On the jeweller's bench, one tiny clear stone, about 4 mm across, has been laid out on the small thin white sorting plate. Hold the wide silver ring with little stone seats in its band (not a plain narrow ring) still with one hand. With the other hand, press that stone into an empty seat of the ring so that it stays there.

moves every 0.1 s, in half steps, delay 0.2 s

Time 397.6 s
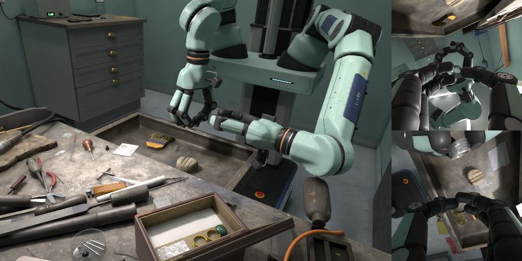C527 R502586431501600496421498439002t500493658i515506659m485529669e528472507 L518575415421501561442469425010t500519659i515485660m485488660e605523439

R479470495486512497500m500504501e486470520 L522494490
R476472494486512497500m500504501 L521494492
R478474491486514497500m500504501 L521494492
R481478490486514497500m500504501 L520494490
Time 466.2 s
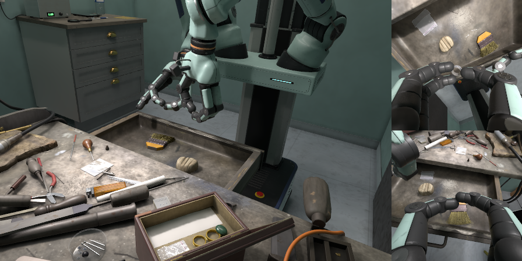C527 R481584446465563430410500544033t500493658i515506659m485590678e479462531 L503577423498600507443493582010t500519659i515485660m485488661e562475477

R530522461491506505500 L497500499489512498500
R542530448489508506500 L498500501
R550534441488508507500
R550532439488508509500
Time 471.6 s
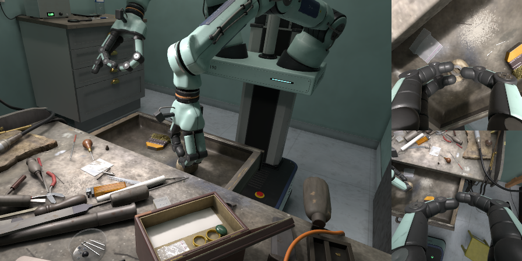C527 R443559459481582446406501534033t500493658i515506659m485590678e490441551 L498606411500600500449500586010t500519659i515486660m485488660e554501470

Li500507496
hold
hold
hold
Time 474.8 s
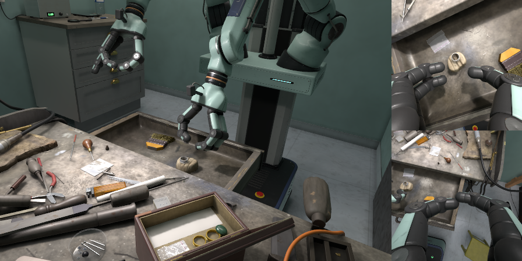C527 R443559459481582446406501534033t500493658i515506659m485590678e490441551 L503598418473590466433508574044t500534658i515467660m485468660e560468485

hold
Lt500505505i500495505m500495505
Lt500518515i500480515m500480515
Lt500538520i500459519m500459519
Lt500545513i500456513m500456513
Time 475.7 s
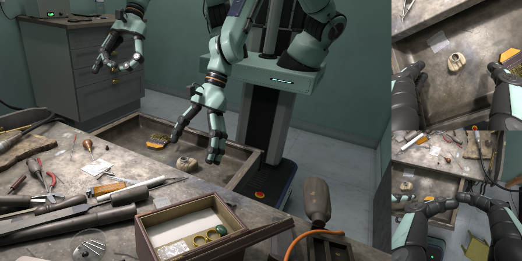C527 R443559459481582446406501534033t500493658i515506659m485590678e490441551 L503599418473590466434508574152t500591677i515412679m485411678e560468485

Lt500499500i500501500m500501500
Lt500496500i500505500m500505500
Lt500492500i500508500m500508500
Lt500491499i500509499m500510499
Lt500490499i500510499m500510499
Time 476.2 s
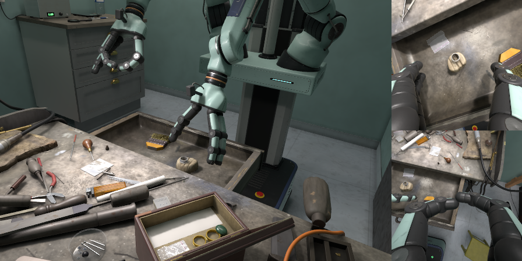C527 R443559459481582446406501534033t500493658i515506659m485590678e490441551 L503599418473590466434508574146t500585677i515417679m485417679e560468485

Lt500491499i500510499m500510499
Lt500492500i500510500m500510500
Lt500494500i500510500m500510500
Lt500494500i500511500m500511500
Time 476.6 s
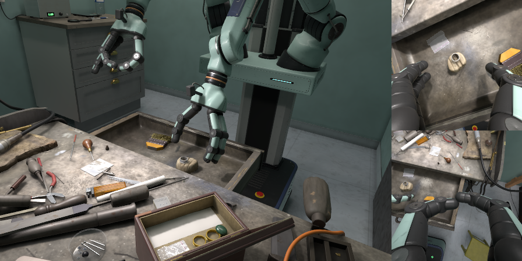C527 R443559459481582446406501534033t500493658i515506659m485590678e490441551 L503599418473590466434508574122t500574677i515430678m485430678e560468485

Lt500493500i500511500m500511500
Lt500492500i500512500m500512500
Lt500492500i500512500m500512500
Lt500492500i500512500m500512500
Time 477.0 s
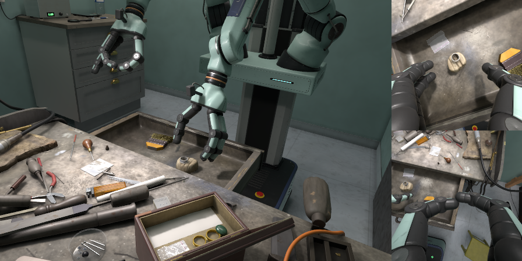C527 R443559459481582446406501534033t500493658i515506659m485590678e490441551 L503599418473590466434508574099t500565677i515444678m485444678e560468485

Lt500491500i500505500m500505500
Lt500491500i500505500m500505500
Lt500491500
Lt500491500i500503500
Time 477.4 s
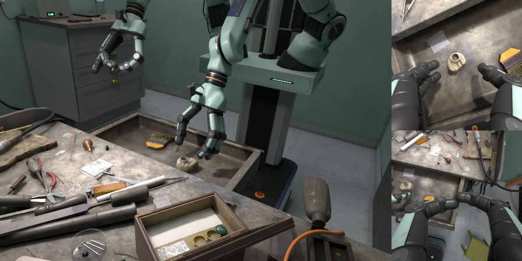C527 R443559459481582446406501534033t500493658i515506659m485590678e490441551 L503599418473590466434508574082t500556677i515451678m485451678e560468485

Lt500498500i500503500m500503500
Lt500499500i500501500m500501500
Lt500498500
Lt500496500i500502500m500502500
Lt500499500i500499500m500500501
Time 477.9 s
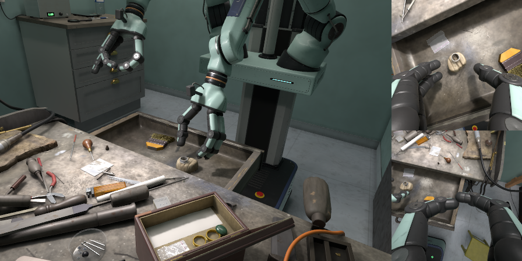C527 R443559459481582446406501534033t500493658i515506659m485590678e490441551 L503599418473590466434508574073t500550677i515455678m485454678e560468485

Lt500499500i500499500
Li500499500m500499500
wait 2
L499506498
L497514497
L496522495
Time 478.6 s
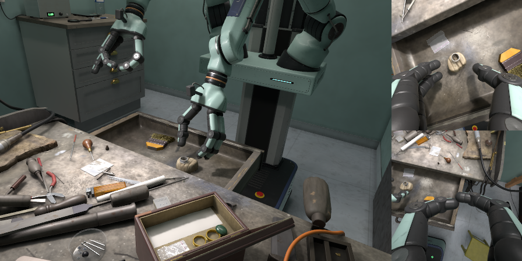C527 R443559459481582446406501534033t500493658i515506659m485590678e490441551 L503599418473590466434508574071t500548677i515454678m485454678e560468485

L493526492
L493526492
L495526491
L495520491
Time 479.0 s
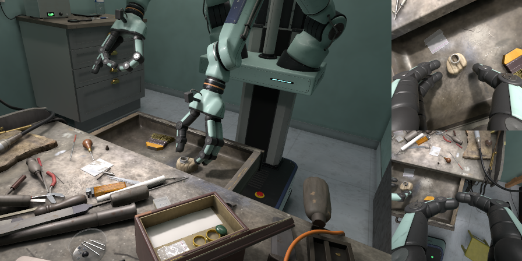C527 R443559459481582446406501534033t500493658i515506659m485590678e490441551 L502605417473590466434508574071t500548677i515454678m485454678e558473483

L495514493
hold
hold
hold
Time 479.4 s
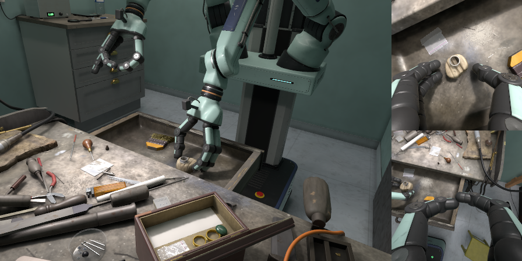C527 R443559459481582446406501534033t500493658i515506659m485590678e490441551 L501607415473590466434508574071t500547677i515454678m485454678e557476481

hold
L500502500t500498500i500502500m500502500
Lt500495500i500505500m500505500
Lt500492500i500509500m500509500
Lt500490500i500511500m500511500
Lt500493500i500506500m500506500
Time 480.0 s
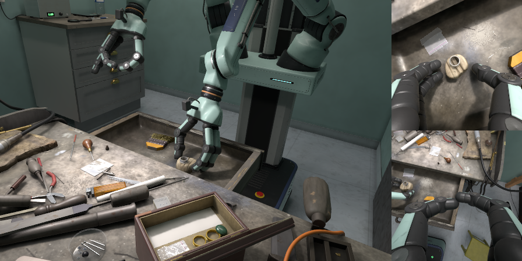C527 R443559459481582446406501534033t500493658i515506659m485590678e490441551 L501608415473590466434508574062t500543677i515459678m485459678e557476481

Lt500496499
Lt500499500i500501500m500501500
Lt500496500i500504500m500505500
Lt500497500i500502500m500502500
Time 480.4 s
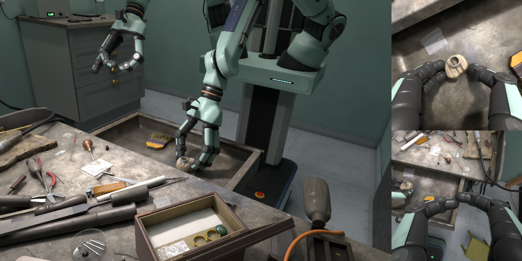C527 R443559459481582446406501534033t500493658i515506659m485590678e490441551 L501608415473590466434508574049t500536676i515465678m485465678e557476481

Lt500494499i500505499m500505499
Lt500490497i500507498m500507498
hold
Lt500490497i500508498m500508498
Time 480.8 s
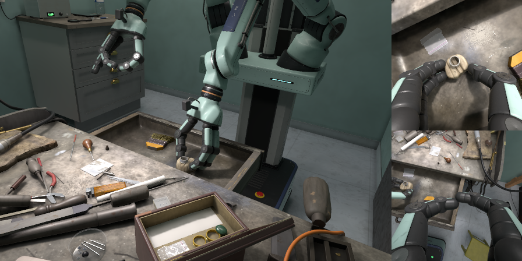C527 R443559459481582446406501534033t500493658i515506659m485590678e490441551 L501608415473590466434508574046t500535676i515466678m485467678e557476481

Lt500490498
hold
L500494500
L500488500
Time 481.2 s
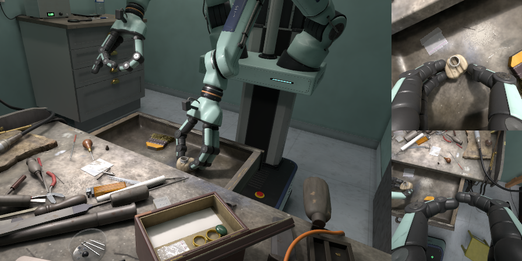C527 R443559459481582446406501534033t500493658i515506659m485590678e490441551 L501608415473590466434508574045t500534676i515467678m485467678e557476481

L500482500
L500480500
L500482500
L501486502
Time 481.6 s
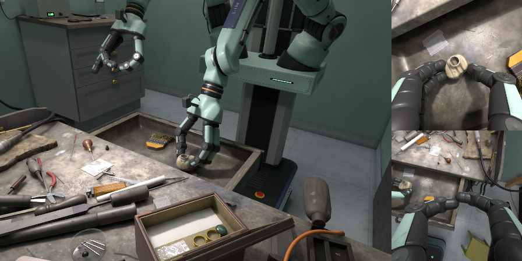C527 R443559459481582446406501534033t500493658i515506659m485590678e490441551 L501604415473590466434508574045t500534676i515467678m485467678e558474482

L501492502
L500496500
hold
hold
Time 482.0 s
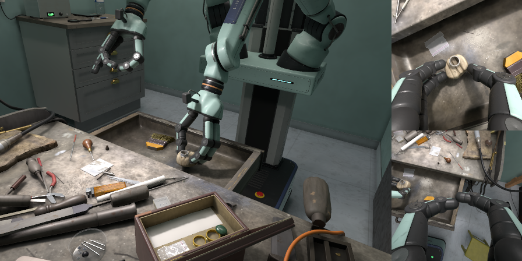C527 R443559459481582446406501534033t500493658i515506659m485590678e490441551 L501603415473590466434508574045t500534676i515467678m485467678e558473483

hold
L497482499
L495464498
L492450495
L488446490
L477444483
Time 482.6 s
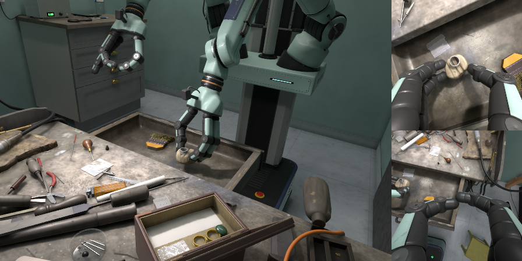C527 R443559459481582446406501534033t500493658i515506659m485590678e490441551 L500598415473590466434508574045t500534676i515467678m485467678e559469484

L469450480
L461458476
L455466472
L452476469
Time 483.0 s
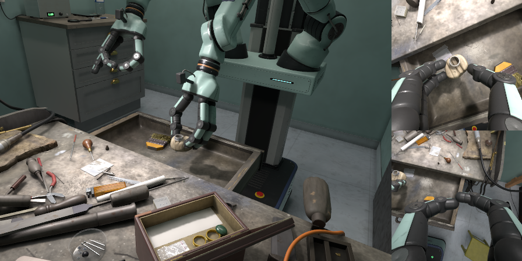C527 R443559459481582446406501534033t500493658i515506659m485590678e490441551 L494586411473590466434508574045t500534676i515467678m485467678e559468486

L451486465
L448494464
L448500464
L447502466
